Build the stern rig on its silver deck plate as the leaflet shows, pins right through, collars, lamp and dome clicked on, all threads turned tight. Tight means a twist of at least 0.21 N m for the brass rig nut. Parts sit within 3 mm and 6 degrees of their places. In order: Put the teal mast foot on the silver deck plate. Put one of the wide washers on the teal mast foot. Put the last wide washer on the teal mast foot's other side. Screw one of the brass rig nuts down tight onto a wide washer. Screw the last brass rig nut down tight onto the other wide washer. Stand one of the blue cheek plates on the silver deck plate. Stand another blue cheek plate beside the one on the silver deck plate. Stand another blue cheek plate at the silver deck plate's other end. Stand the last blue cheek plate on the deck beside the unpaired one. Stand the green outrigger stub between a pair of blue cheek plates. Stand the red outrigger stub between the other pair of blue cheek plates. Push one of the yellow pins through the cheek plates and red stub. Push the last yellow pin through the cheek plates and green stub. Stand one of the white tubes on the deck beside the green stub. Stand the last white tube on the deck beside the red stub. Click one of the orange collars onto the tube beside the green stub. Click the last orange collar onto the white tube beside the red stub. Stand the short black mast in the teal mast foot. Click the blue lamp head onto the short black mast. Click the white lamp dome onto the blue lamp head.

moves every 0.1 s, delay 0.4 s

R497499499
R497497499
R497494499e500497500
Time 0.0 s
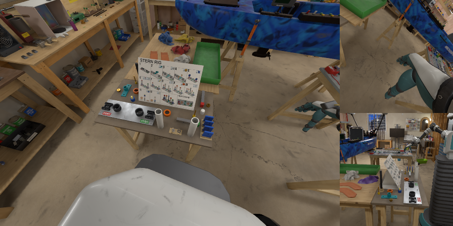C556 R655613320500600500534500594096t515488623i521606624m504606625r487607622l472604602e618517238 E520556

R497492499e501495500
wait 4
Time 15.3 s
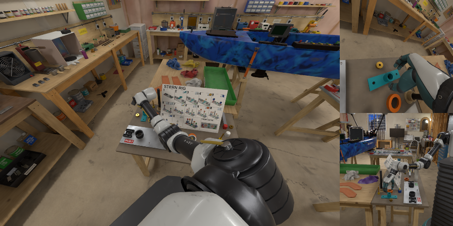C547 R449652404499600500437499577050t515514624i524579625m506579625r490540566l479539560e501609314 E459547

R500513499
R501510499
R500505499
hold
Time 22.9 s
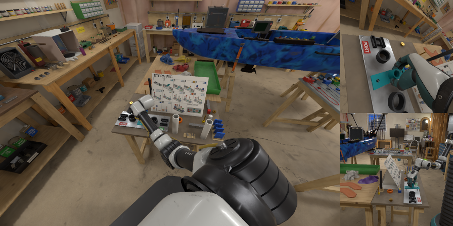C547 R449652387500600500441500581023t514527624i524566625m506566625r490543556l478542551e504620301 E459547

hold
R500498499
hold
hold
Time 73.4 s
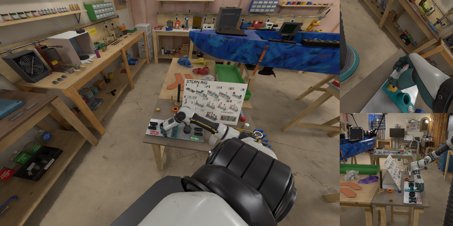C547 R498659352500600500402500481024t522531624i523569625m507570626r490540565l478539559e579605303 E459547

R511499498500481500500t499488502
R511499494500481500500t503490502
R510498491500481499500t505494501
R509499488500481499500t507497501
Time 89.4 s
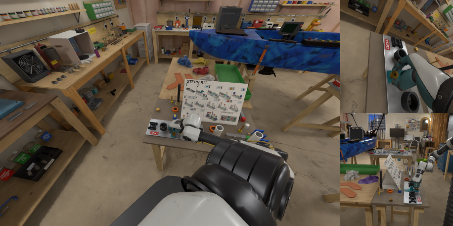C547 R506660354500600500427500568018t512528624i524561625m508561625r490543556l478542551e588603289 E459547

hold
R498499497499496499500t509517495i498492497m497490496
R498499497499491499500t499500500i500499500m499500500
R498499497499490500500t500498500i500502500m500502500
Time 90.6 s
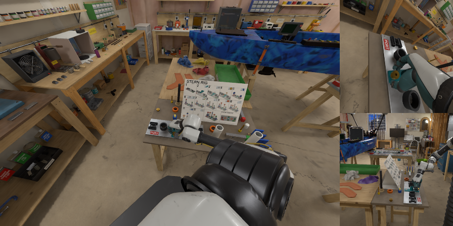C547 R506660354499600500426499567035t513521624i524570625m509572625r490541559l478541553e587605288 E459547

R499498500500463500500r500500502
R499498499499461500500r500500502l501500501
R498498499499458500500r500500502l501500501
R497498499499455500500r500500502
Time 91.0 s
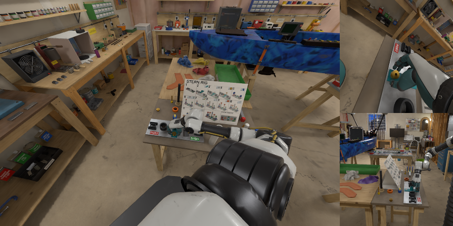C547 R507660354500600500404500529033t514523625i524570625m506571625r490541562l478540557e591593299 E459547

R498498499499453501500
R498499499499453500500t501502499l500499501
R498499499500459500500t501502500i500499500m500499500
R498499499500469499500
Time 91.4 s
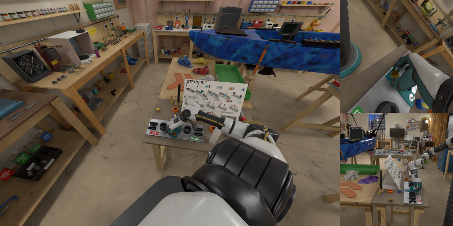C547 R507660354500600500404501474033t514523625i524570625m506570625r490541565l479540558e585595306 E459547

R500498499500482499500
hold
hold
R500499498t500506500i500495500m500496500
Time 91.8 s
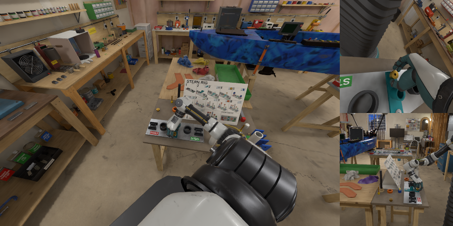C547 R506660354499600500435499424031t515524624i524569625m506570625r490541566l478539560e566609309 E459547

hold
Rt500506500i500495500m500496500
R499499499500499500500t500500499i500495500m500496500
Ri500499500m500496500
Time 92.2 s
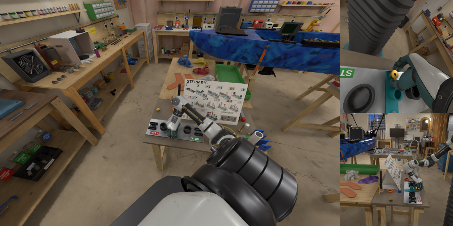C547 R507660354500600500443500418030t515525625i524569625m506569625r490541566l478539560e560611310 E459547

R499499499500500500500m500496500
Rm500495500
Rt500507499i499495499m500498499
Rt501519495i498489497m500494497r500500498l501501498
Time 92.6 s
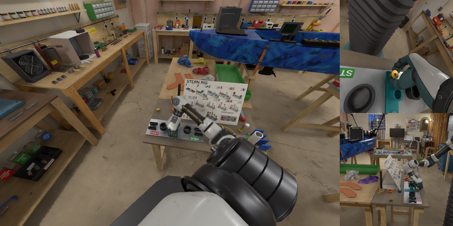C547 R507660354500600500444500417023t515527625i524564626m506564625r490541566l478539560e560611310 E459547

Rt503528490i497484495m499489494r500500497
R499499499500502500500t503526491i498486495m499490495l501501497
R499498499500510500500t502523493r500500497
R499498499500520500500r500500497l500500498
R500499499501531500500t503523492m501492497l500500498
R500499499501537500500i497487496r500500497l500500498
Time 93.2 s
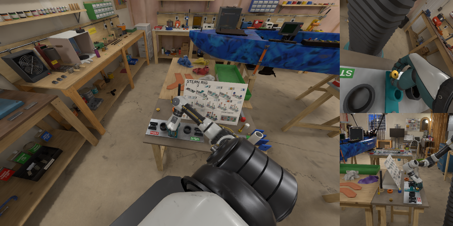C547 R507660354500600500444500417019t515528624i524563626m506561625r490541564l479539558e560612310 E459547

R500498498500536500500t507526491i497486496m500490496l500501498
R499498499500529500500t510529489i496485495m499486494r500501497l500501498
R499499499500517500500t514532487i496485494m498484492r500501497l500501498
Rt516532487l500501498
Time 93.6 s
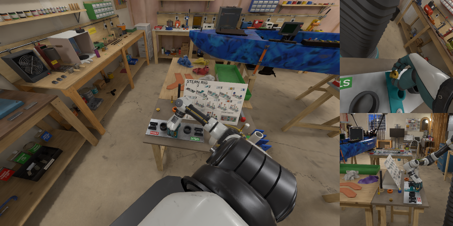C547 R507660354500600500425500434017t512529624i525562625m506561624r490540561l479540555e569608309 E459547

R499498499500502500500t517532487i497484494r500501498l500501498
Rt518532487i497483493m501488494
hold
R500498498500497500500t509517496i497491497m501494498
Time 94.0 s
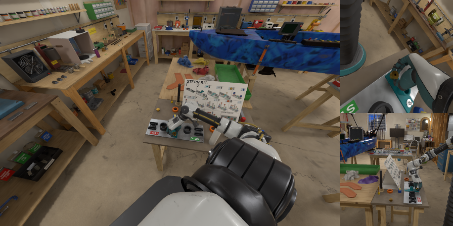C547 R506660354500600500405500468016t506530623i524560625m506561624r490541558l478541553e581599306 E459547

R500498497500493500500t499500500i499500500m499500500r500500501l500500501
R500499497500490500500t499498500i499502500m499502500
R500499498500489500500t499496500i499504500m499504500
R500499498500490500500t502493500i500509500m500509500r500499502l501499502
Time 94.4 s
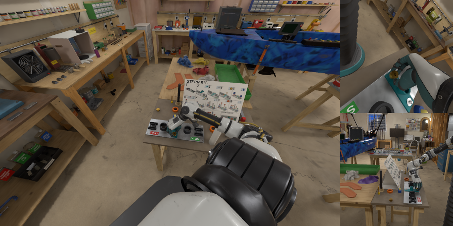C547 R506660354500600500405500469014t508531623i526561625m505559623r490542556l478542551e581598306 E459547

R500499499500491500500t506494501i499508500m501510501r500497503l501498503
R499498500501487500500t507497501i499505500r500499506l501497504
R499498500501478500500t506500501m501503501
R499499500500471499500t503502500i500499500m501499500r500500503l501498503
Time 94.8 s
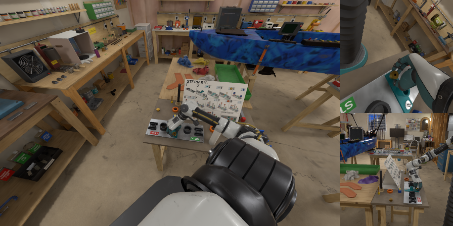C547 R506660354500600500409499458020t506527623i525563626m504562624r490542557l478542552e578601307 E459547

R499499500500468499500t502502500i500499500m501498500r500500502l500500502
R498498499500474499500r500500502
R499498499500486500500r500500502l500500501
Rr500500502l500500502
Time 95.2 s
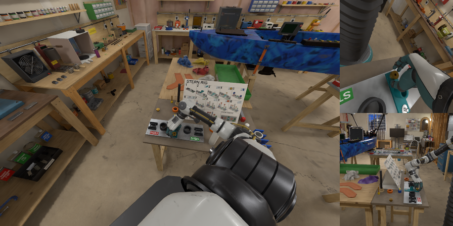C547 R506660354499600500419500441034t513522624i524571626m505571625r490540562l479539556e572605308 E459547

hold
Rt500505500i500494500m500496500
hold
Rt500505500i500494500m500496500
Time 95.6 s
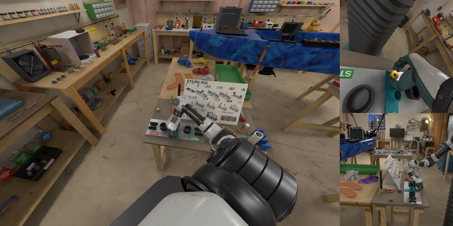C547 R506660354500600500444500417030t515524624i524570626m506569625r490540565l478539558e561612310 E459547

Rt501500500i500494500m500496500
Ri500499499m500496500
Rm500496500
Ri499500499m500495500
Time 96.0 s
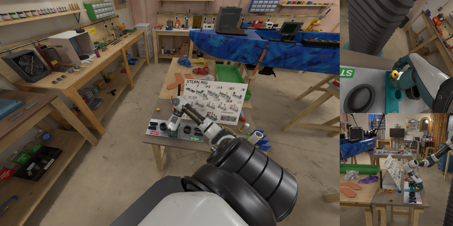C547 R507660354500600500444500417024t515527625i524565626m506566625r490540566l478539559e560611310 E459547

Rt500509498i499495499m500498499
Rt502522493i498488497m500492496r500500498l501501498
Rt502529490i498485496m499489494r500500497l501501497
R500498499500506500500
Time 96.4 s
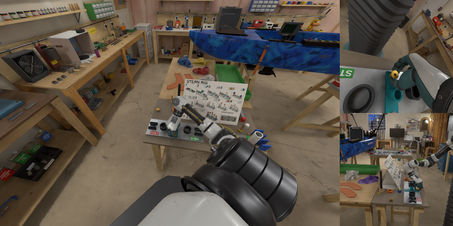C547 R507660354500600500444500417022t515526625i524564625m506562626r490540566l478539559e560612310 E459547

R500498499500517500500t503527490i498485495m499488495r500500497l501500497
R500499499500526500500t503528489i497484494m500489495r500500497
R500499498500530500500t505530489i497484494m500488495l500500498
R499498498500524500500t508533486i496483493m500486493r500500497l500500498
Rt511536484i496482493m499483492l500500498
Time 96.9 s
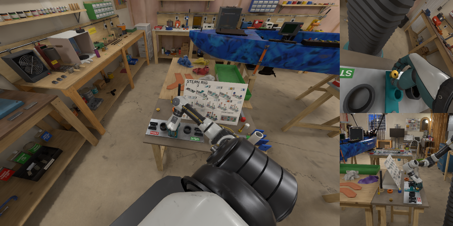C547 R507660354500600500442500419018t515529624i524563626m506560624r490540564l479539557e561611310 E459547

R499498500500504500500t513536484r500501497l500501498
Rt514536484m499482491l500501498
Rt515536484
R499498499501501500500r499501498l500501499
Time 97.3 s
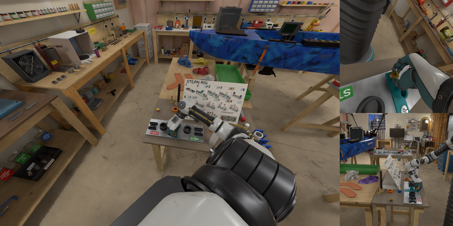C547 R506660354500600500417500444017t508529624i524560625m506562625r490540560l479539554e573605308 E459547

R499499499500505500500
R500499498500511500500t515537483l500501499
R500498498500514500500m496482491r500502499
R500498498500514499500
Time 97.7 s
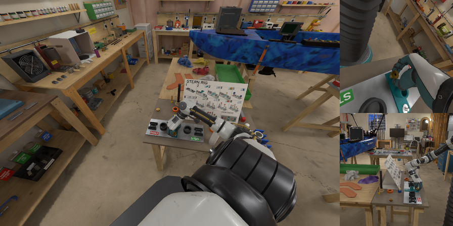C547 R506660354500600500415499447017t509530624i524561625m508561625r491541558l479540552e574604308 E459547

R500498499500509500500t518537483
hold
Rt520536483i496481492m500485492
hold
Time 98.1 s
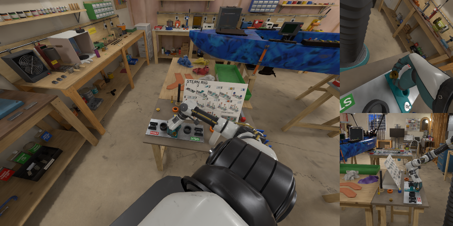C547 R506660354499600500410499457017t508530624i524561625m509562625r490542556l478542551e578601307 E459547

hold
R500498497500496499500t511519494i498489496m500493497
R500498497500491499500t499500500i501499500m499500500
R501498495500489500500t498498500i501501500m499503501
R501499495500487500500t498496500i501503500m500506501
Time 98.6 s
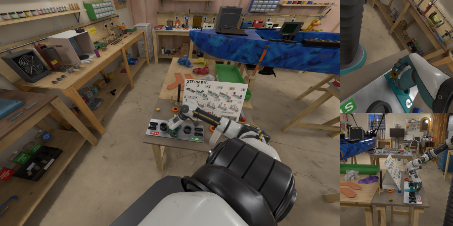C547 R506660354499600500407499464015t509530623i524562625m506558624r490543556l478542551e580599306 E459547

R502499496500473499500t501493500i500507500m500511501r500499502l500499501
R502499496500461499500t503499500i500502500m501504500
R500498498500470500500t505498500i500503499m501506500r500498506l501498505
R499498500500486500500t505507501i500493500m501497501r500498509l501498508
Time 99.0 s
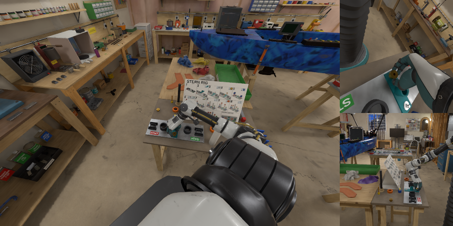C547 R506660354500600500411500455018t509528624i524564626m505559624r490543556l478542551e578602307 E459547

Ri500494500
Ri500495500
Rt501499500i500493500m500494500
Rt502509498i499495499m500496499
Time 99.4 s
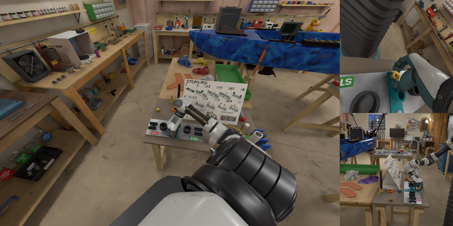C547 R507660353500600500435500424028t511524624i524568626m506567625r490542558l478540552e565609309 E459547

Rt503523493i498490497m500491496r500500498l500501498
R500499499t505535486i497486494m499487493r500500497l501500497
Rt505537484i497484493m499485492
R499498498500502500500i497483493m499484492r500500497l501501497
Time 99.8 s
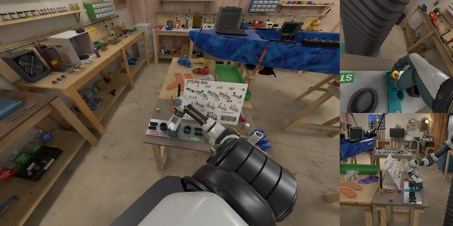C547 R507660353500600500437500422022t513527625i524563626m506564626r490540566l479539559e564610309 E459547

R498498498500508500500r500500497l501500498
R498498498500515500500t507535485i497484494l500500498
R498498498500519500500r500500497l500500498
R498498498500519501500
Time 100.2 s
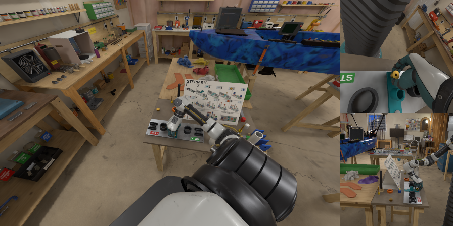C547 R507660353500600500437500422018t512529624i524561625m505563625r490540563l479539557e564610309 E459547

R497498499500513501500t511535485r500501497l500501498
R497498499
Rt514535485r500501498l500501498
hold
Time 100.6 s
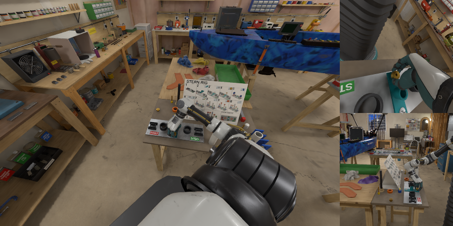C547 R507660353500600500423500436017t509530624i524560625m505563625r490540560l479540554e570607308 E459547

hold
R498498499500506500500t515536485r499501499l500501499
R498498499500512500500
R498498498500515500500
R498498498500515500500t516536484i497484493r500502499
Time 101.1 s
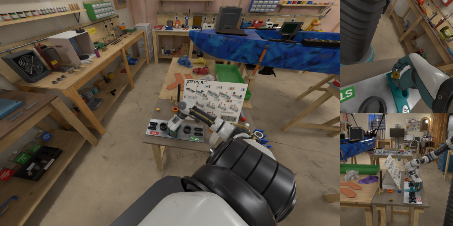C547 R507660353500600500418500442017t508530624i524560625m505563625r490541557l479541551e573604308 E459547

R498498498500510500500
hold
Rt519536484m500483492
hold
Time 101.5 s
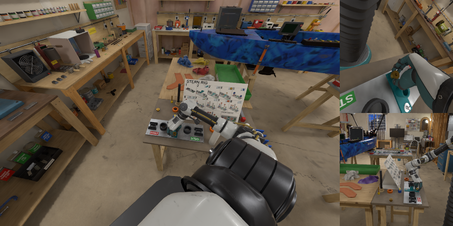C547 R507660353500600500412500453017t507530624i524560625m505563625r490542556l478542551e577602307 E459547

Rt520536484
R499498498500505500500
R499498498500513500500t521537483
R498498498500515500500
Rt508535484
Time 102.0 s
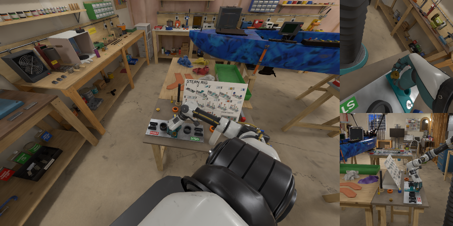C547 R507660353500600500408500460017t507530624i525559625m505563625r490543556l478542550e580600307 E459547

Rt492513494i498490496
Rm500487494
Ri498489496m500487494
R503497502501498499500t491510495m500488495
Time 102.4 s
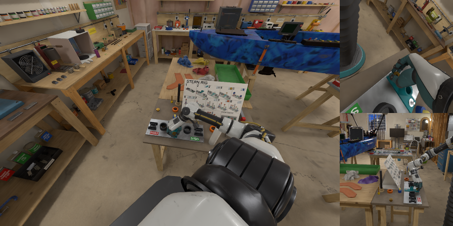C547 R506660352499600499404499472000t528550617i523554623m505561624r490543556l478542550e583597306 E459547

R501486498501483499500t491507498i499490497m500489496
R498474494501469499500t493504499i499490497m500490496
R497473493500474500500t492499501i500493498m500494497r500499502l500499501
R497480494500488500500t490488504i500501499m501508502r500497506l501499503
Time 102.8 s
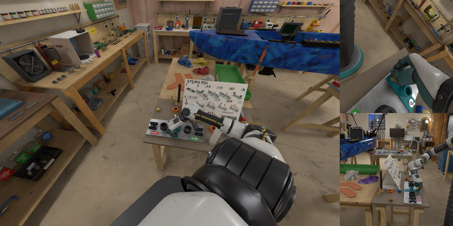C547 R506660352499600499403499474000t528552617i523556624m505558624r490543556l478542550e584597306 E459547

R498486496t489473506i501513500m501521504r500497509l501498507
R499487497t490474505i501514500m501519503l500498505
R499489499l500499503
R499491499m500504501r500500502l500500502
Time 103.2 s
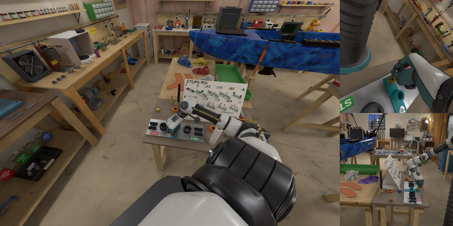C547 R505653350500600500415500448000t526550619i523557625m505550621r490543556l478542551e580597310 E459547

R499494500
hold
Rl500500502
hold
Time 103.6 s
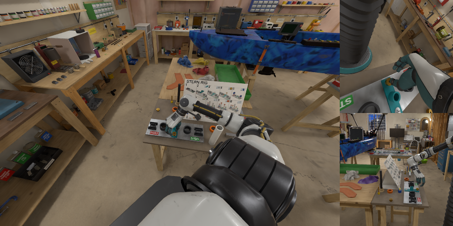C547 R505648350500600500416500446030t516525624i524570625m506570625r490540565l478539557e581593312 E459547

hold
R495498507500505500500t500496501i499504501m500504500
R491498516500511500500
R487498527501517501500t500496500i500504500
R484500534501521501500
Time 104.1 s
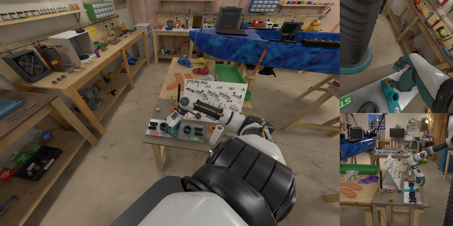C547 R505647350500600500416500446034t515523624i524571625m506571626r490540566l478539560e582591312 E459547

R481501542501526502500
R479502547500529502500
R478502549500531502500
R478503550500532502500
